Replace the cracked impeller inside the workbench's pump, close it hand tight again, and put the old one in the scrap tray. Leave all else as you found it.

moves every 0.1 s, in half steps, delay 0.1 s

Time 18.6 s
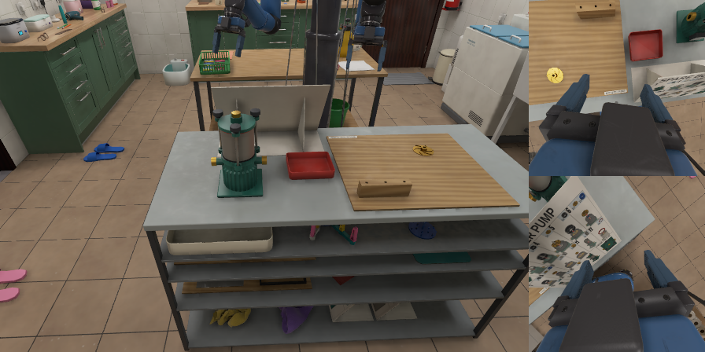C536 R462593573480590461411500546094e504581656 L584593527489590458403499524094e605581619

hold
hold
hold
hold
hold
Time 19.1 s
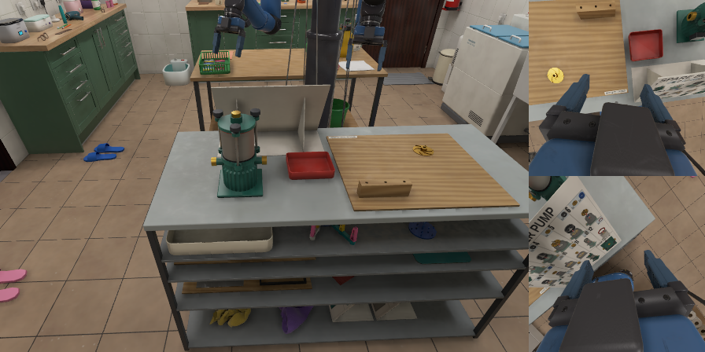C536 R461593573480590461411500546094e506581656 L584593527489590458403500524094e606581618

hold
hold
hold
L502502501500500500460
L520518498504494500460
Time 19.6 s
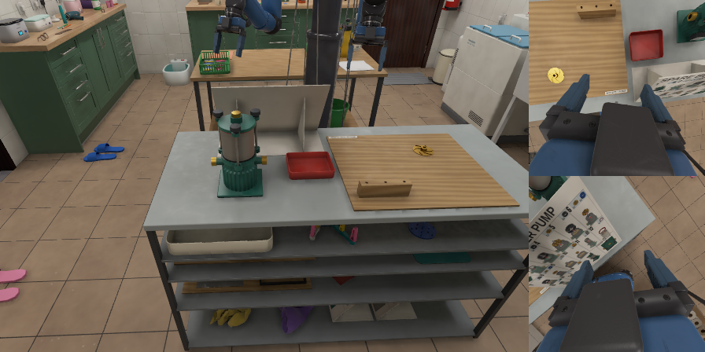C536 R462593573480590461411500546094e506581656 L584593527489590458403500524094e607581618

L545538494509488501460
L565556491511482502500
L577566491513478501460
L579570490516478500472
L579570490513478501500
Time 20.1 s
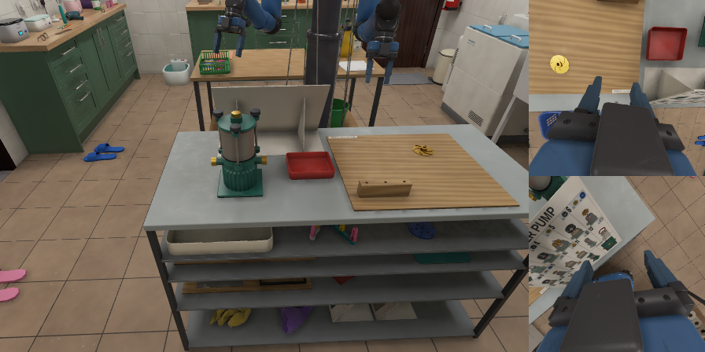C536 R462593573480590461411500546094e506581656 L599607525494594466401497510046e606581619

L579570490513478501500
L579570490514478499500
L579570490516478500500
L580568488516476500500
L580568488514476499500
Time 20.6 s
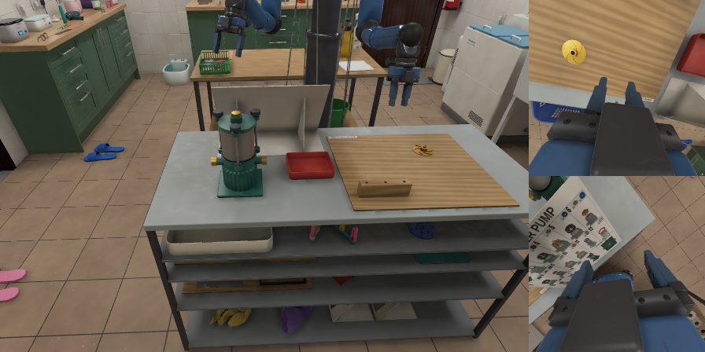C536 R462593573480590461411500546094e506581656 L621626522498598479401495488036e607581613

L579570490514478499500
L578570492513478501500
L578568492513478501500
L577566491514478499500
L572560491514480499500
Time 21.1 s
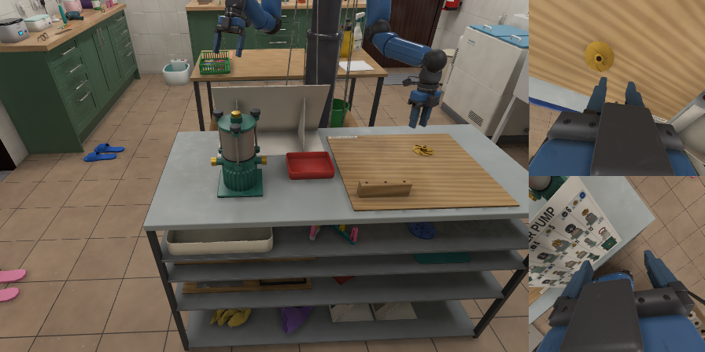C536 R462593573480590461411500546094e506581656 L643646520500600493406497467036e613579600

L555546492512484500500
L535530495507490500500
L518514497
hold
hold
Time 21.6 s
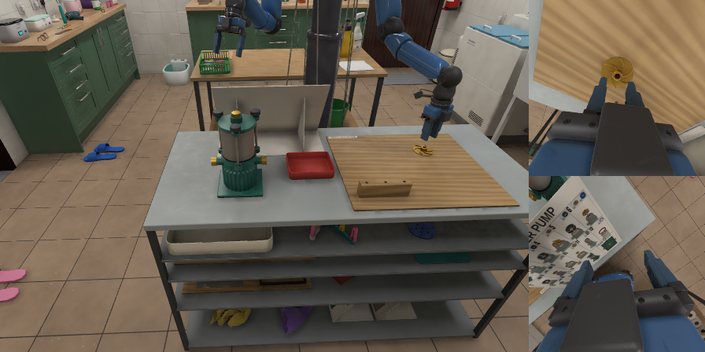C536 R462593573480590461411500546094e506581656 L654656518500600500410500457036e621575587

hold
L500500500500498500500
L500500500
hold
hold
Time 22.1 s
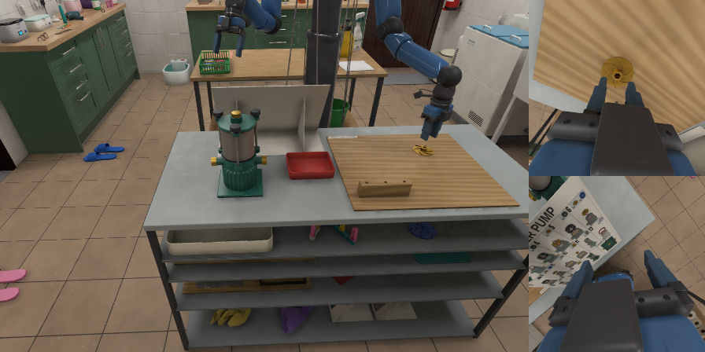C536 R462593573480590461411500546094e506581656 L654655518500600500410500456036e621575587

hold
hold
hold
L501500498
hold
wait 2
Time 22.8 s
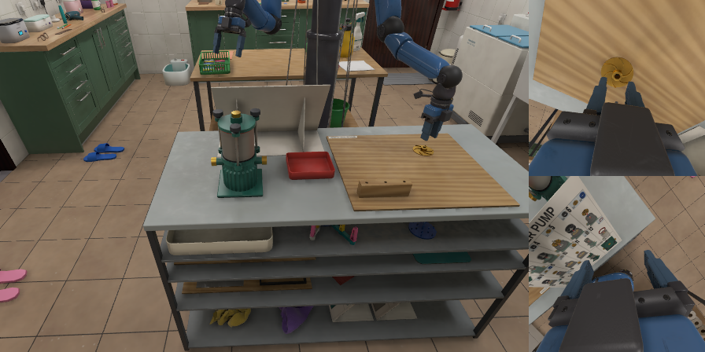C536 R462593573480590461411500546094e506581656 L654655518500600500410500456036e621575587

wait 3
L496506502
L494514503
L496522502
L500528500
L500536500
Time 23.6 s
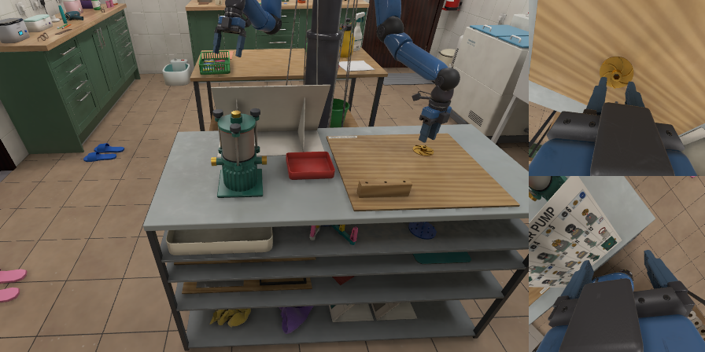C536 R462593573480590461411500546094e506581656 L653658518500600500410500456036e621574587

L500536500
L500530500
L499522502
L500512500
hold
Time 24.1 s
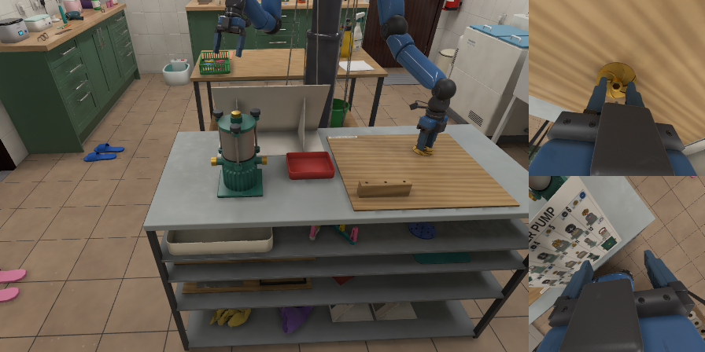C536 R462593573480590461411500546094e506581656 L653667519500600501410500456036e623573583

hold
hold
L499500502500500500464
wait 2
L500498500
hold
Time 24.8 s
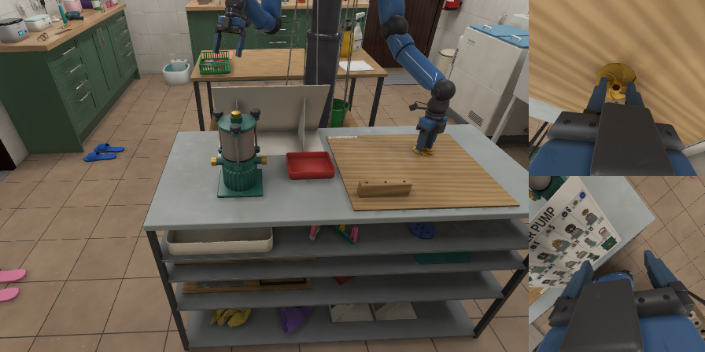C536 R462593573480590461411500546094e506581656 L653668518500600500410500456031e623572583

hold
hold
hold
L500472500
L498446499
L493436500498502499500
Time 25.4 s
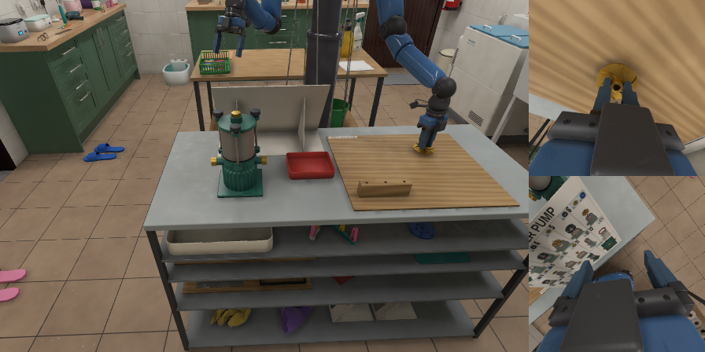C536 R462593573480590462411500546094e506581656 L653664518500600500410500456024e622573584

L482436503497506501500
L463438504493510500500
L446440506489516498500
L433438508488520497500
L426434508487520499500
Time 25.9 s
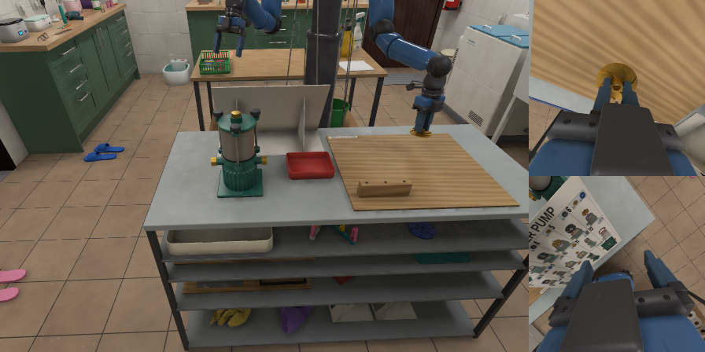C536 R462593573480590462411500546094e506581656 L644646519501600493406499465024e615578596

L426434508487522499500
L426434508487522499500
L424434507486522501500
L424434507486522501500
L424434507487522499500
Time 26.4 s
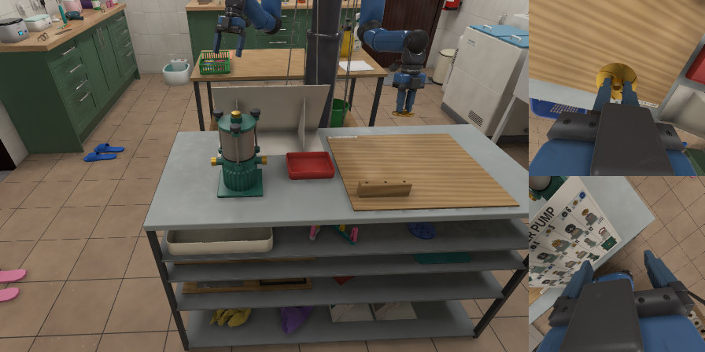C536 R462593573480590462411500546094e506581656 L623628522499598480401496486024e608581610

L424434507487522499500
L424434507487520499500
L424432507487520499500
L424432507487522499500
L424434507486522501500
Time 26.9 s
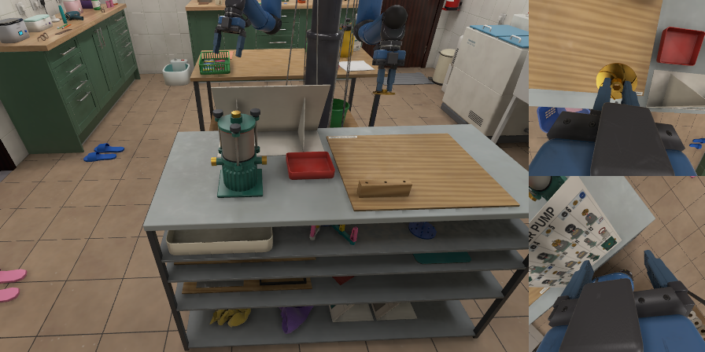C536 R462593573480590461411500546094e506581656 L604611524496595469400497504024e606581617

L427436507486522501500
L432440507487520499500
L449454505489514498500
L467468502493510500500
L482484499
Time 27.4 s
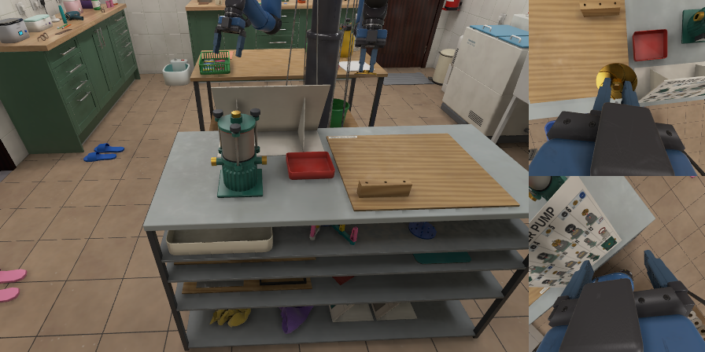C536 R462593573480590461411500546094e506581656 L585594526491590458403500523024e606581618

hold
L500500500
hold
B500499501
B501494508
B503484522
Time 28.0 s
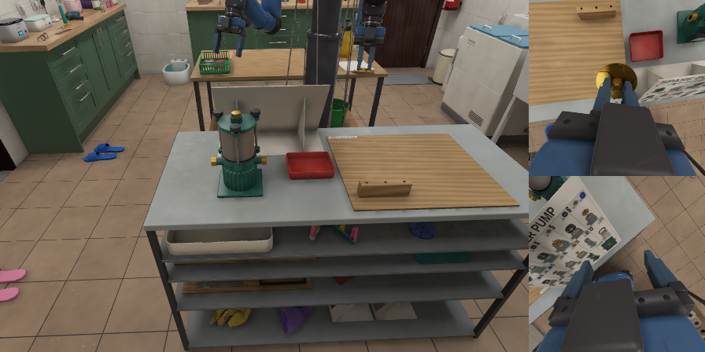C536 R462593573480590461411500546094e506581656 L584593526489590458403500524024e606581617

L496498502 B506473538
B509463550
B511456560
B512451567
B513450569
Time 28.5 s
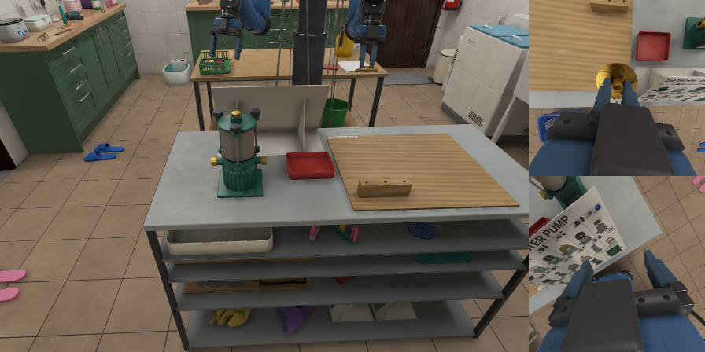C536 R460593560486590459405500532094e490581649 L588593532496590457400500509024e595581626

B512452567
B511457561
B509463552
B507472540
B504482525
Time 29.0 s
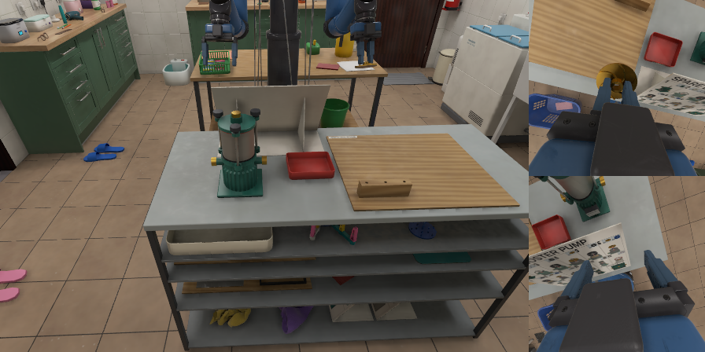C536 R459593539497590457400501508094e468581633 L590593543507590457401500485024e576581636

hold
B499496502
B498493501
B498487501
B498482501
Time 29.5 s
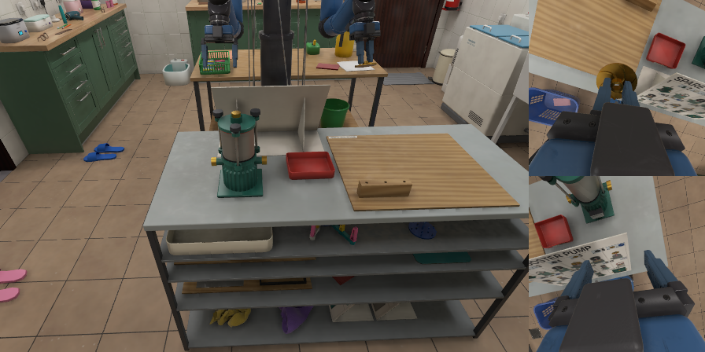C536 R460593536499590457400500503094e463581630 L590593545508590458402500480024e570581638

B498477503
B497472504
B496468504
B496464505
B495460505
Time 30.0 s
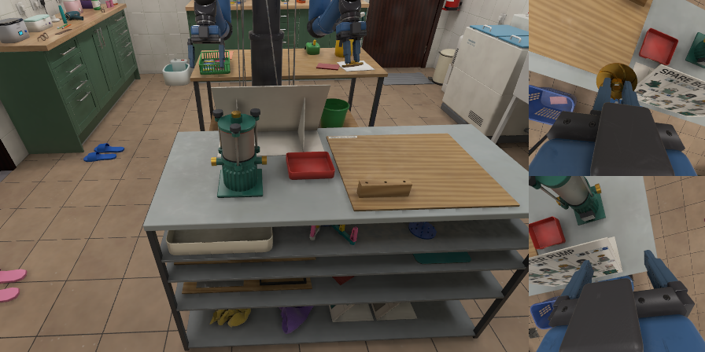C536 R447593535499590457400500502094e449581629 L577593546509590458402500479024e557581639

B495457506
B495454506
B495451507
B494448507
B494446507
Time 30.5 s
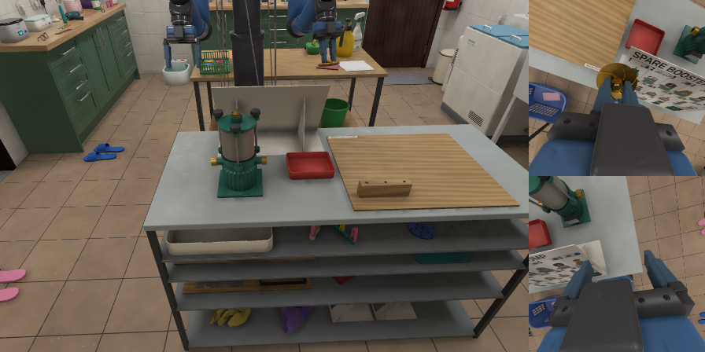C536 R425593535500590457400500500094e425581629 L555593549510590458403500477024e533581640

B494446507
B494445508
B493444508
B493444508
B494444507
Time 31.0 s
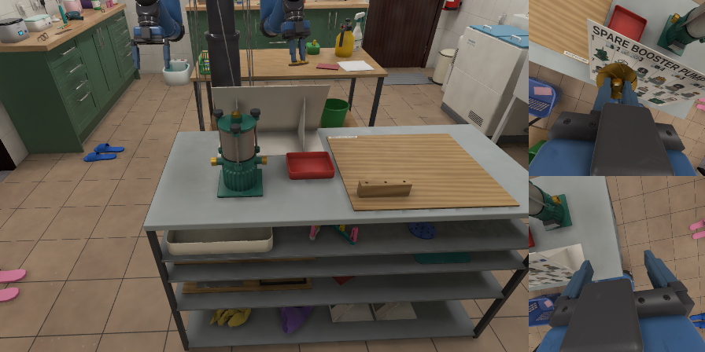C536 R398593533502590457400500497094e395581627 L527593551511590458403500474024e502581642

B494445507
B494447507
B494449507
B495451507
B495454506
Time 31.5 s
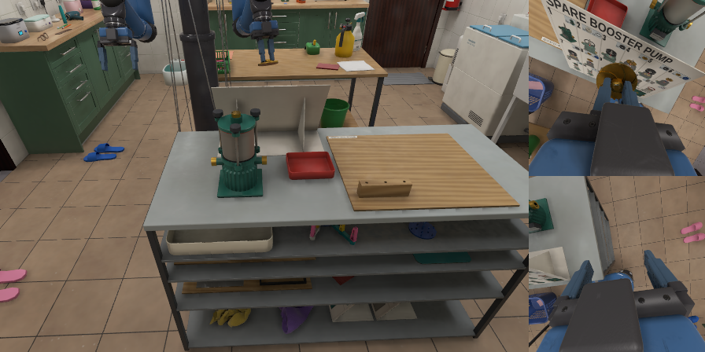C536 R371593530503590457400500494094e366581624 L500593552513590459404500471024e472581642

B495457506
B495460506
B496464505
B496468504
B497473503
